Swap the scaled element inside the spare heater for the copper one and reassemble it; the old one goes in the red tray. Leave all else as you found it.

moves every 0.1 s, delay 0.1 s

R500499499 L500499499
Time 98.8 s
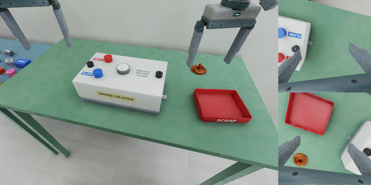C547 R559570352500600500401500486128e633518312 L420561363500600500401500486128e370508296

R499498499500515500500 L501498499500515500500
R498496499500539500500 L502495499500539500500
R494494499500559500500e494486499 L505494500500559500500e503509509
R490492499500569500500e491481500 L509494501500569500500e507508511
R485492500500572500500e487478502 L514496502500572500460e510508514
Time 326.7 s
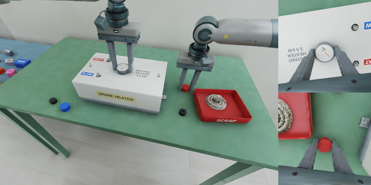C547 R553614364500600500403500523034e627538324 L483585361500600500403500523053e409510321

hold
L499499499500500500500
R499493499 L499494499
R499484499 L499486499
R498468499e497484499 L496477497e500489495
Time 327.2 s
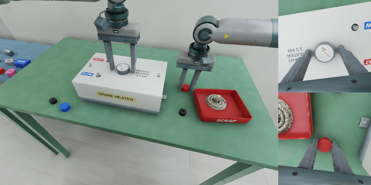C547 R552614363500600500403500523034e627538324 L483585361500600500403500523075e408510320

R496451500e495476499 L489471494e494485491
R491435500e490469501 L476474488500500500480e480487486
R486426501e484465503 L459482481e463492481
R478423502e476462507 L444494475e448499476
R470424504e469461510 L434502472e439504471
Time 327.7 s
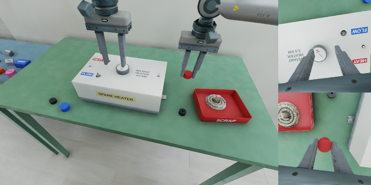C547 R550591364500600500403500523034e625528324 L475576358500600500403500523055e402505316

R462428505e461461514 L430508470e436509467
R455433506 L429511469e437514465
R448439508 L429514469e439516462
R441444509 L430515469
R435451510 L433521470
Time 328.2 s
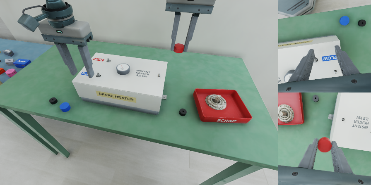C547 R533563367500600499403500523034e610512329 L446580346501600500403500523055e377508302

R432457510 L439532472
R429463511 L451545478
R427467512501500500500e422479510 L466555484e473532483
R426470512e418481506 L481553490
R426470512e415484502 L491544495
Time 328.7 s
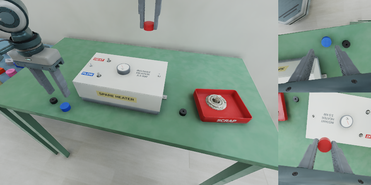C547 R504547372500600499403501522034e581501336 L425596337501600500403501523055e357519287

R428471512e413489498 L497529497
R431472511e413492493 L500515499
R440481510
R453494507
R466517506
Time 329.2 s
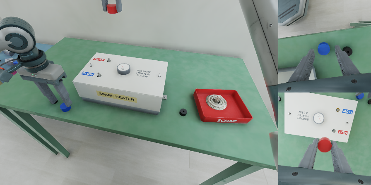C547 R476536377501600499403501522034e546496334 L424606336500600500403500523055e356525287

R478540504
R486560503
R491573501
R495576500
R497575499e512536518
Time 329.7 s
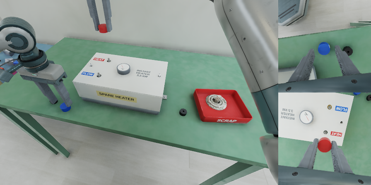C547 R467556379501600500403501523034e539504338 L424606336500600500403500523055e356525287

R499565499
R501551498
R501533499
hold
hold
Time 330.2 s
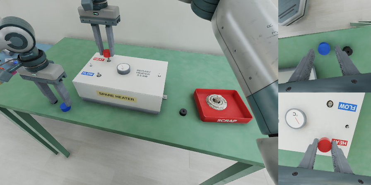C547 R466579379500600500403500523034e544515343 L424606336500600500403500523055e355525287

hold
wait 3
R502499499 L502499499
R503499499 L503499499
hold
hold
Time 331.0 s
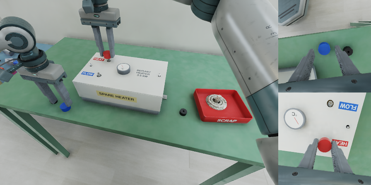C547 R466580379500600500403500523034e544516344 L424606336500600500403500523055e356525287

R502499499
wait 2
R501500499 L501505500
R501502499 L501511500
R501506499 L501516500
R501509499 L502517500
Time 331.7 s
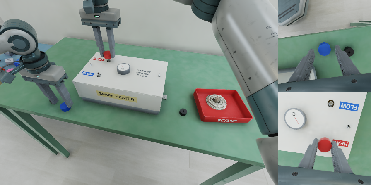C547 R467580379500600500403500523034e544517344 L424608336500600500403500523055e356526288

R502511499 L502516499
R502511499 L501512499
L501507499
R501503499
L501501500
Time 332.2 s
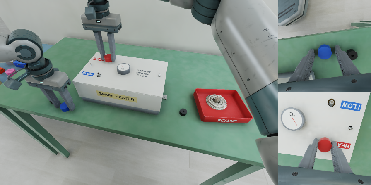C547 R467584379500600500403500523034e545519345 L424614336500600500403500523055e356529289

hold
hold
L501499499500500500460
L501499499500500500460
L501499499500500500460
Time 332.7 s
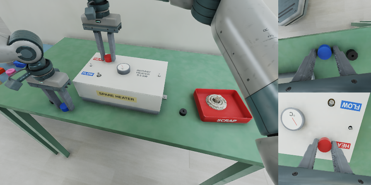C547 R467584379500600500403500523034e545519345 L424614336500600500403500523035e356529289

L501499499500500500490
L501499499500500500490
L501499499500500500490
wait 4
R501506499
R502510499
R502514499
R502517499
hold
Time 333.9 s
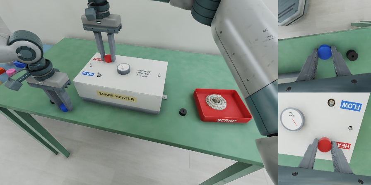C547 R467585380500600500403500523034e545519346 L424614336501600500403501523034e356529290

L500500501
R502517499
hold
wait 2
R502507499
R502500499
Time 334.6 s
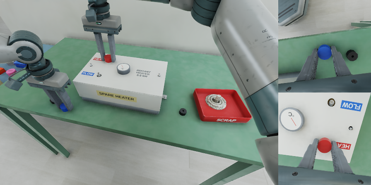C547 R466585380500600501403499523034e545520346 L424614337500600500403501523034e356530290

R502497499
R502496499
hold
R502497499
hold
hold
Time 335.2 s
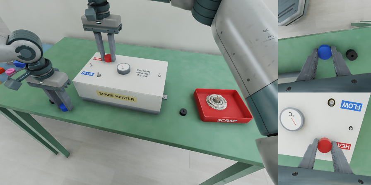C547 R467585379500600500403500523034e545519345 L424614336501600500403501523034e356529289

hold
R502497499500500500521
hold
hold
hold
R500495499
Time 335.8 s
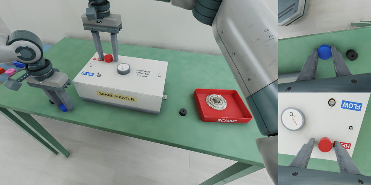C547 R467584379499600500403499523055e546519345 L424614336500600500403501523034e356529289

R501486499
R503477497 L501494499
R508472494500499500500 L501484499
R519475488500496500500e517484496 L503467500
R534483479500492500500 L505448501
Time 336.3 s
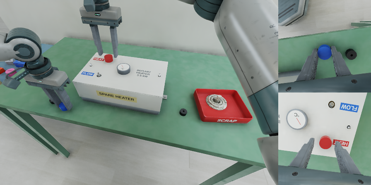C547 R468578378500600500402500522055e546516344 L424612336501600500403501523034e356529289

R549491469500486500500 L511433504e511466499
R560497462500481500500 L518425507e518460503
R566500459500476500490 L530428513500500501500e528459514
R568502457499472500500 L544438519e540463526
R568503456499468499500 L556453526e551468537
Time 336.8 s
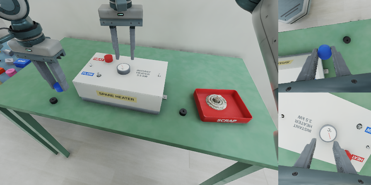C547 R489575365499600501400499498045e568512343 L431585340500600500403500523034e360515289

R568504456499465499500 L566466531e559475543
R568504456499463499500 L567480531e560483543
R568505456499462499500 L562493528e555492539
R568508456499462499500 L547507521e541501530
R566513456499463499500 L528518513e523508520
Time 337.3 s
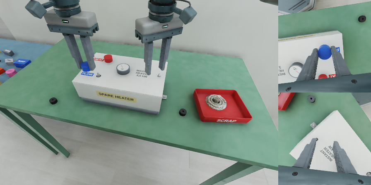C547 R516577348499600501413500450045e597515337 L455574352499600499403500523034e382505304

R562523458499465499500 L512520506
R556536462499467499500
R546548469499470499500 L501506499
R533557477499474499500e534541486 L500501499
R521556485499480499500e519536493
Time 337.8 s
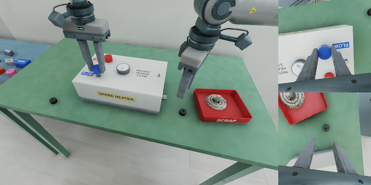C547 R539590333499600501446500416045e622527326 L461580354500600500403500522034e388507310

R510546492499485499500e511527498
R503531496499491500500e503521501
R500516498500495500500e502511501
hold
hold
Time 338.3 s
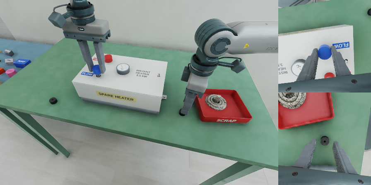C547 R543605330500600500461500408045e628538324 L461580354500600500403500522034e388507310

hold
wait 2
R498499499 L499499499
R497499499 L498499499
hold
hold
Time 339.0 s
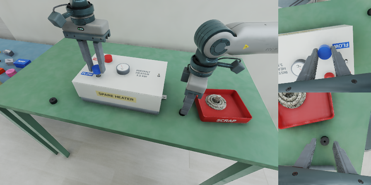C547 R543606330500600500461500408045e627538325 L460580354500600500403500522034e388507310

hold
hold
R499505499 L499501498
R499511499 L499503498
R499516499 L499506498
R499518499 L499509499
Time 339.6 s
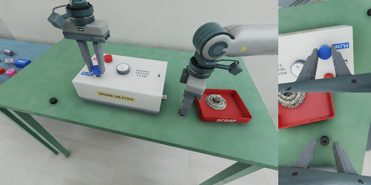C547 R543608330500600500461500408045e627539325 L460581354500600500403500523034e388507310

R499516499 L499510499
R500512499 L500511499
R500507499 L500508498
R500503499
hold
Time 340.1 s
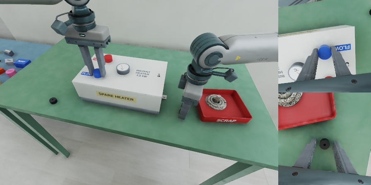C547 R543613330500600500461500408045e627543326 L460585354500600500403500523034e387510310

hold
R499500499500500500460
R499499499500500500460
R500499499500500500460
R500499499500500500490
R500499499500500500490
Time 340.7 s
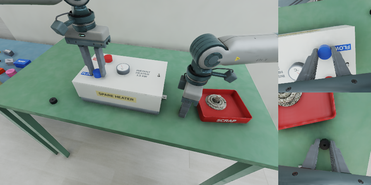C547 R543614330500600500461500408026e627543326 L460585354500600500403500523034e387510310

R499499499500500500490
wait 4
R500499499 L499505498
L499509498
L499511499
L499512499
hold
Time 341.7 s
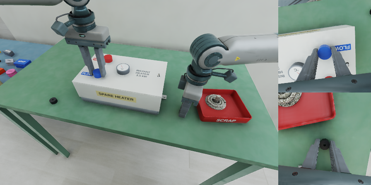C547 R543614331500600500461500408026e627544326 L460585355500600501403500522034e387510311

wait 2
L499506498
L499501498
L499499498
L499498498
hold
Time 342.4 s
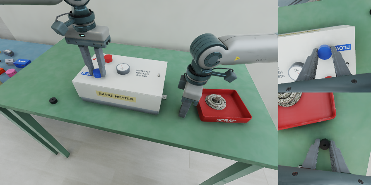C547 R543614331500600500461500408026e627544326 L460585354500600500403500522034e387510311

hold
hold
hold
hold
L499498499500500500521
hold
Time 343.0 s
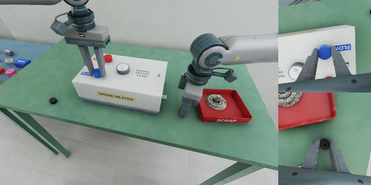C547 R543614330500600500461500408026e627543325 L460585354501600500403501523034e387510310

hold
hold
L500495499
L500487499
L496477498500495500500e502487494
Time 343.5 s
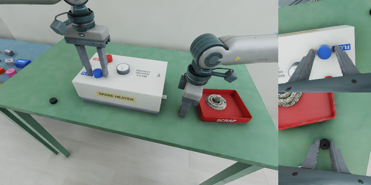C547 R543614330500600500461500408026e627543326 L460584354500600500403500523055e387510310

L489471497500487500500
L475474494500475500490
L457484491500463500500
L441497488500452500500e462494467
L430507487500443500500e455500462
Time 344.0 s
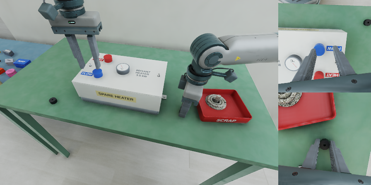C547 R543614330500600500461500408026e627543326 L453575353500600500400500499045e383504304

L426514486500438500500e455502459
L426521486500434500500e456508460
L430529486499432500500e460512463
L435538487499432500500e465516468
L445547489499435501500
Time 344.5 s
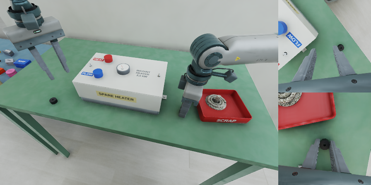C547 R543614330500600500461500408026e627544326 L425581348501600501437501423045e364505288

L458554491500439501500
L473553494500445501500e483529496
L486544496500452501500e489527502
L494530498500464500500e495519505
L499515499501479500500
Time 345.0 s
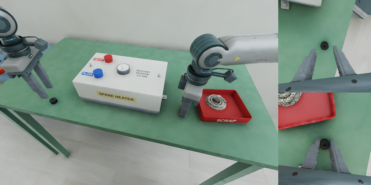C547 R543614331500600500461500408026e627544326 L408602345500600500517500401045e355515281

hold
hold
hold
hold
hold
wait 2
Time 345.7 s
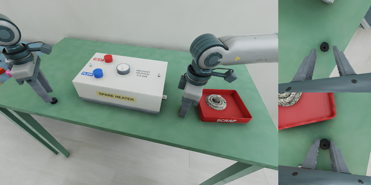C547 R543614331500600500461500408026e627544326 L407606345500600500534500406045e354517281

L501499499
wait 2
L502505500
L502511500
L502516500
L501518499
L501516499
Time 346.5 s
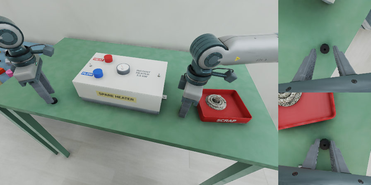C547 R543614331500600500461500408026e627544326 L408609345500600500534500406045e354518283

L501512499500500500500
L501507499
L500504499
L500501499
hold
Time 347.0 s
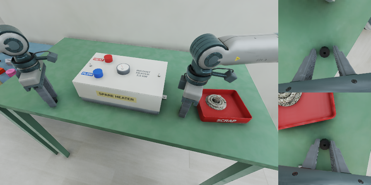C547 R543614330500600500461500408026e627544326 L408614345500600500534500406045e354521284

L500499499500500500460
L500499499500500500460
L500499499500500500473
hold
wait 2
R500491499 L501489500
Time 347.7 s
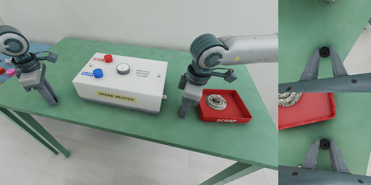C547 R543614330500600500461500408026e627544326 L408614345500600500534500406026e354521284

R500480500 L502476500
R497463502 L508457504500499500500e508479499
R494450505e492470501 L515443508500498500500e516471504
R487440511e483464506 L529436516500497501500
R480436519e476462510 L541437524500496501500
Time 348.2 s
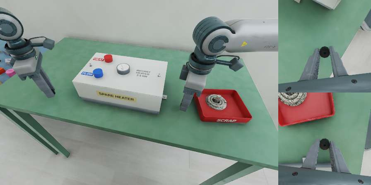C547 R542602332500600500461500408026e627538326 L411600347500600500536500407026e356515283

R471439527e466465516 L553446531500496500500
R464445534e459469520 L561455536500495500500
R459454537e454474522 L565463538500495500500
R457463538e452479522 L566469538500495500500
R462478534 L559479534501495499500
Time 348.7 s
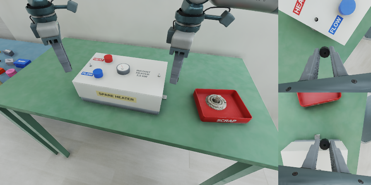C547 R528579344500600499461499408026e613524332 L434580361499600499542500409026e375502296

R469493527 L549488528501495499500
R481508517 L532503518
R490516508 L517513508
R496514502 L506514502501499500500
R499508499
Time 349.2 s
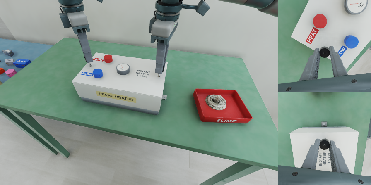C547 R518579353500600499461499408026e601522337 L449579370500600499546500411026e392500307

hold
hold
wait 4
L499500499
hold
hold
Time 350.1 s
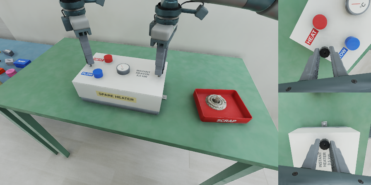C547 R518580353500600500461500408026e601524338 L449580370500600500547500412026e392501308

R500500500
R500502500 L499500498
R500505500 L499501498
R500508499 L499502499
R500509499 L499504499
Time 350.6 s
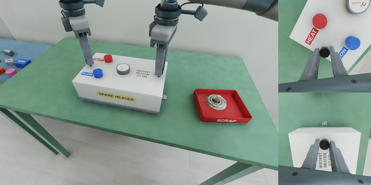C547 R518581354500600500461500408026e601524338 L449581370500600500547500412026e391501308

R500509499 L499507499
R500506499 L500509499
L500509499
L500506499
hold
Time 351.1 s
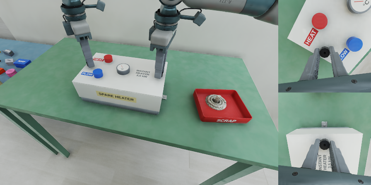C547 R518584354500600500461500408026e601526339 L449584370500600500547500412026e391503309

hold
R500501499500524500500e499494499 L499502499500523500500e498508503
R500501499500548500500 L499502499500547500500
R500501499500567500500 L499502499500566500500e493519506
R500501499500573500500 L499502499500573500500
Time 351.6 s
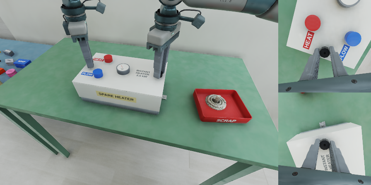C547 R518584354500600500436500424026e601524338 L449584370500600500519500402026e390504309

R500501499500575500500e498485496 L499502499500575500500e493521507
R500501499500575499500 L499502500500576500500
R500501499500575499500e497483495 L499502500500576500500e495519507
R500501499500576500500 L499502500500576500500
R500501499500576500500e497483494 L499502500500575500500
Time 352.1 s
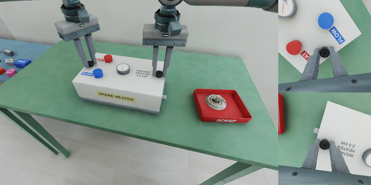C547 R518584354500600500402500518026e601518336 L449584370500600500423500436026e387512312

R500501499500576500500 L500502500500575500500
R500501499500575500500 L500502500500575500500e498517506
R500501499500575500500 L500502500500576500500
R500501499500576500500e495481494 L500502500500576500500e499514505
R500501499500576500500 L500502500500576500500
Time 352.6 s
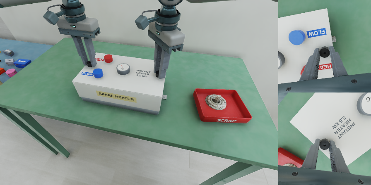C547 R518584354500600500469500595026e601511334 L449584370500600500407500536026e385518313

R500501499500576500500e493479492 L500502500500576500500
R500501499500576500500 L501502500500576500500
R500501499500576500500 L501502500500576500500e501514505
R500501499500575500500 L501502500500576500500
R500501499500575500500e490478491 L501502500500576500500
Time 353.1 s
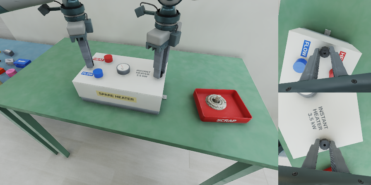C547 R518584354500600500569500572026e599502330 L449584370500600500487500599026e384524315

R500501499500575500500 L501502499500576500500
R500501499500576500500 L501502499500575500500e500511503
R500501499500576500500 L501502499500575500500
R500501499500576500500e484475488 L501502499500576500500
R500501499500575500500 L501502499500576500500
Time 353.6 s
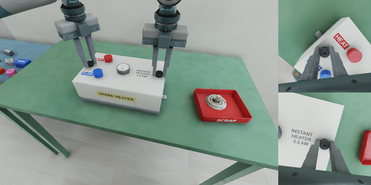C547 R518584354500600500597500474026e595493325 L449584370500600500581500559026e384528316

R500501499500575500500 L501502499500576499500e500511503
R500501499500575500500 L500502499500576500500
R500501499500575500500 L500502499500575500500
R500501499500559500500 L500502499500559500500
R500501499500536500500 L500502499500536499500
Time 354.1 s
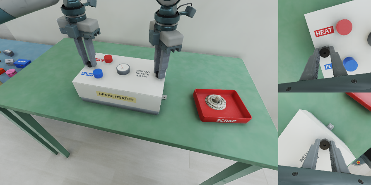C547 R518584354500600500525500403026e588482319 L449585370500600500591500458026e384532317

hold
hold
hold
hold
R500501499500499499512 L500502499500500500512
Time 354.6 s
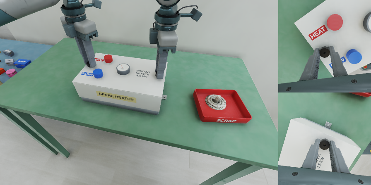C547 R518584354500600500503500400026e585479317 L449585370500600500580500440026e384534317

hold
hold
R500499499
R500498499501493501500 L500498498500493500500e500492498
R500498499500472501500e515519512 L499497498500472500500e500487497
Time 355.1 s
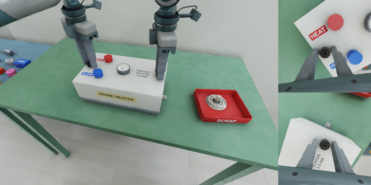C547 R518585353500600500504500400038e585479317 L449585370500600500580500440038e384534317

R500498499500449500500 L499497498500449500500
R501498499500434500500 L500497499500433500500e500489497
R501499500500428500500 L500498499500427500500
R501499499500426500500 L499499499500426500500e501490498
R500499499500425500500 L500499499500425500500
